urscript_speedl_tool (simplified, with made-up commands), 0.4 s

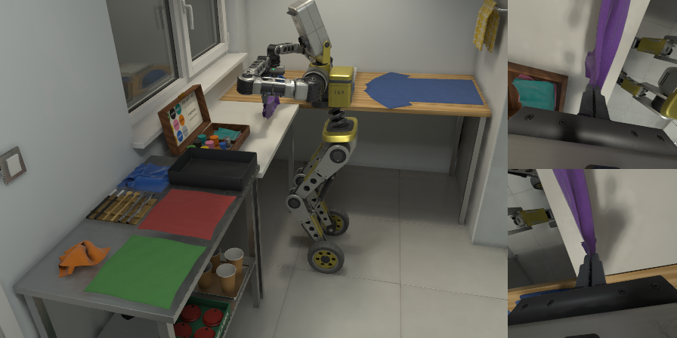R 81 788 2450, 0 100 0, -97 0 26, 2. L 17 788 2210, 0 100 0, 97 0 -25, 2. Base. Camera 959, -3 48 88, 100 5 0

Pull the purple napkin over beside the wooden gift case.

right: speedl(in_tool([-0.010, 0.025, 0.076, 0.08, 0.00, 0.00]), a=5)
right: rq_move(246)
left: speedl(in_tool([0.012, -0.027, 0.076, -0.07, 0.00, 0.02]), a=5)
left: rq_move(255)
set_base([0.000, 0.000, 0.000])
